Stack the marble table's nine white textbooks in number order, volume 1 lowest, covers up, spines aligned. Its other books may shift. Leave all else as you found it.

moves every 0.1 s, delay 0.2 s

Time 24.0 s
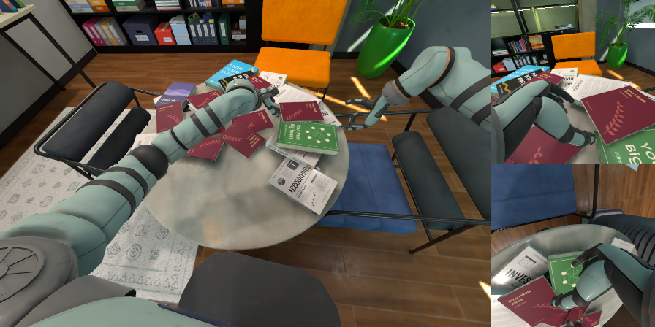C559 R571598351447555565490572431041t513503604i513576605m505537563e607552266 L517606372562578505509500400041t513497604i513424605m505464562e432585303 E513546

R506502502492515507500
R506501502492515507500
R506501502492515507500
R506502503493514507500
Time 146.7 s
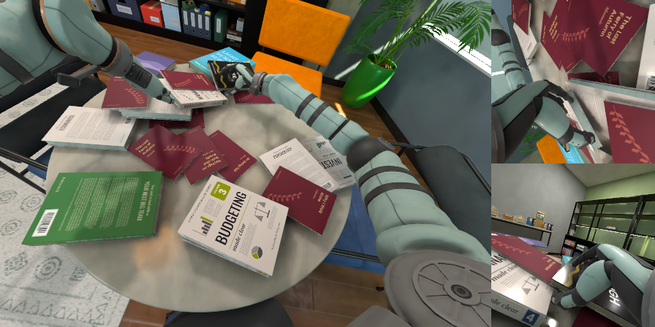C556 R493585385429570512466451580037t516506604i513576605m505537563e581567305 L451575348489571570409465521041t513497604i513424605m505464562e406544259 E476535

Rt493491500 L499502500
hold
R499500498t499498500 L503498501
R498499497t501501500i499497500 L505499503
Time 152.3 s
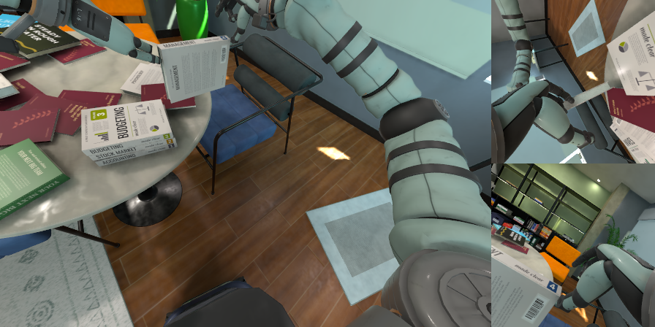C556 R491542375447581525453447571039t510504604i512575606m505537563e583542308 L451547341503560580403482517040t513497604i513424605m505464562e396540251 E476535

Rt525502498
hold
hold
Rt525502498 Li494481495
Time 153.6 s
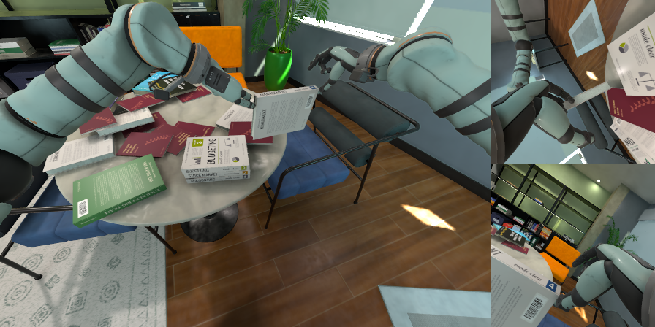C546 R552545361462581545486447584039t511504604i512575606m505537563e610545262 L502550346535560572418482555040t513497604i513424606m505464562e416543286 E501523

hold
hold
hold
Li493482494
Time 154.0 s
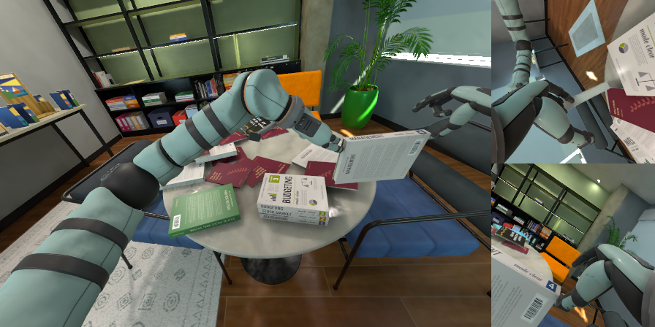C535 R590549337477581554511447584039t511504604i512575606m505537563e616549225 L537553337555560558438482577041t513497604i513424606m505464562e437546306 E520514

hold
Rt525503499
hold
hold
R489496500t525502498 L500497500
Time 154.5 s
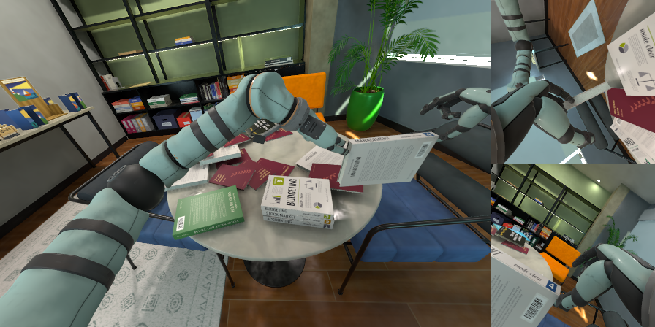C535 R591549336477581554512447584039t511504604i512575606m505537563e616549224 L539554336556560558439482577040t513497604i513424605m505464562e438547306 E520513

R483496501500503502500 L494495503500501499500
R474496503501505502500t525501498 L484494508500503499500i492482494
R464495506501506503500 L474495514500504499500
R456494507500507503500t524500498 L467496518500504499500
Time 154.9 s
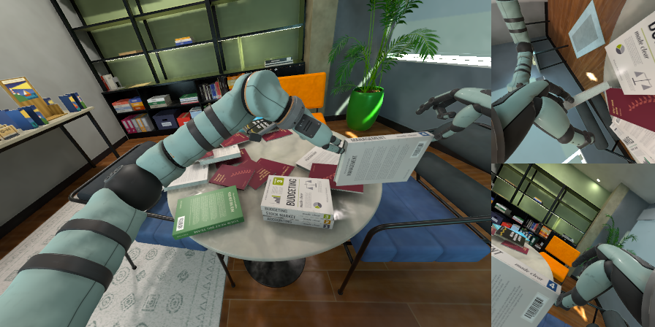C535 R588549336479581555514447584038t511505604i512575606m505537563e615549225 L536553338557560556441482579041t513497604i513424605m505464562e437546306 E520513

R452495507500508502500 L464497519500505499500i493484495
R451495507501508502500 L464497520500506499500
R451496507501508502500 L464498519500506499500i494484495
R451497507501508503500 L464498519500506499500
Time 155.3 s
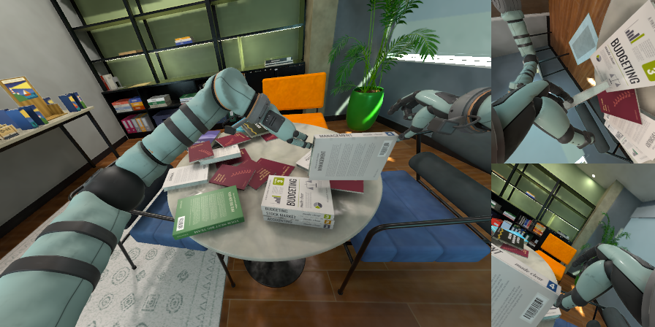C535 R573548340484581556522447582039t511504604i512575606m505537563e611550233 L520552346562560551448482584041t513497604i512423605m505464562e429546306 E520513

R451497507501508503500 L465499519500506499500
R457499506501507502500t523501499 L471501515500505499500i495485495
R465503504501506502500e475502522 L478505511500503499500
R476507502 L488508506500502499500i495485496
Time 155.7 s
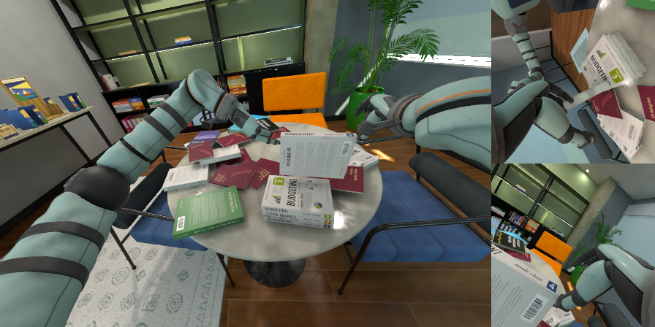C535 R555548343490581558530447579040t511504604i512575606m505537563e601551245 L503552355567560544458482589041t513497604i512423605m505464562e422544305 E520513

R486510500 L497511501i495484496
R492511497500502502500 L501511497
R495508494 L501508493
R495506489 L500506488i496484496
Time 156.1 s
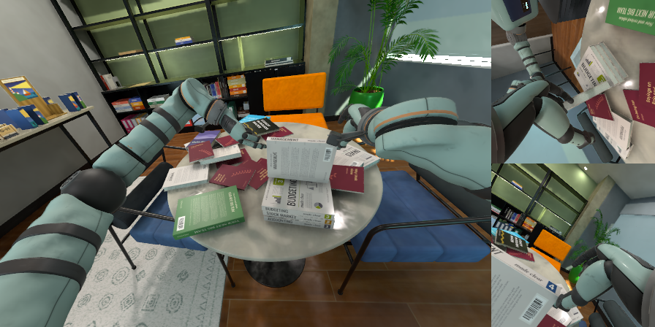C535 R548552344492581559533447578040t511504604i512575606m505537563e595553250 L497557358569559542461482590040t513497604i512424605m505464562e420545304 E521513

R493504484t519497498 L500503482
R491504479 L499503477
R489504476t517494499 L497504474
R488506473t516493499e504507495 L497506471i498485497
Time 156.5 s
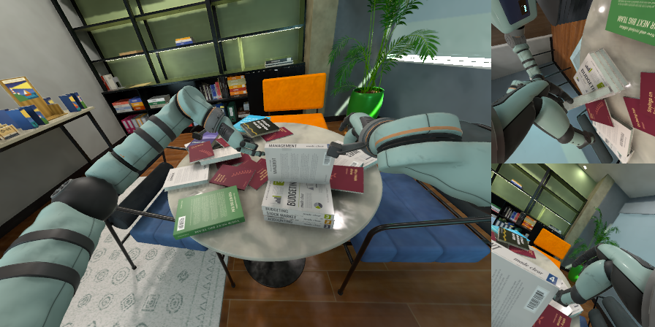C535 R547555339492581558534447578034t515509604i512575606m505537563e597555249 L495559353569559542460482590041t513497604i511424605m505464562e415548303 E520513

R488509471t516493499e505508495 L497508469
R488513472e504512495 L496512470
R490519476t516496499e502516495 L497519474
R492523484t516497499e500517495 L500523482i496488497
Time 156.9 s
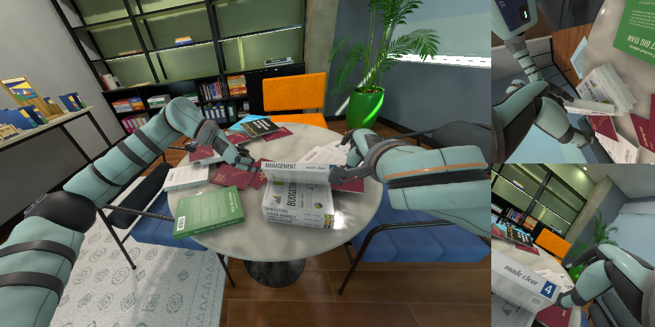C535 R543559327492581559533447578040t513504604i512575606m505537563e600558246 L492563341569559542460482590042t513497604i514422605m505464562e404551298 E520513

R495526493t516498499e499518496 L502526491i495489497
R497525500e498517498 L504525498
R498523504t516500500e497515499 L505522501i495490497
R499517504t516502500e497512499 L505517502i495490497
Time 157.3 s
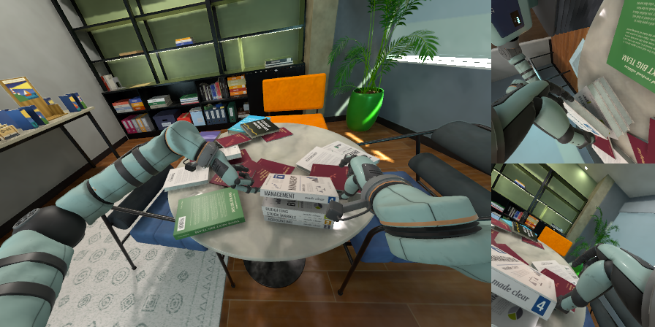C535 R542570322492581558533447578043t512500604i512575606m505537563e601565243 L490575336569559542461482590042t513497604i514421606m505464562e398557295 E521513

R498512502501501502500t517503500e497509500 L504512501i495491497
R498508500 L503508499i495491497
R498504499t517503500 L502504498i495491497
R499501499t516503499 L501501498
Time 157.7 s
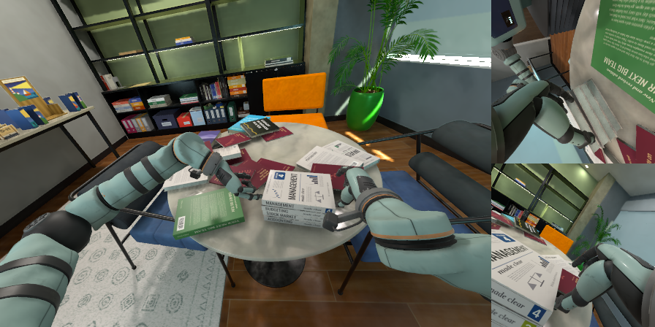C535 R542578323492581559533447578042t512501604i512575606m505537563e601569242 L491582337569559542461482590041t513497604i513423605m505464562e398560295 E520513

R500500499
L502499498i496491498
Rt513500499
Rt512500500 L502498498
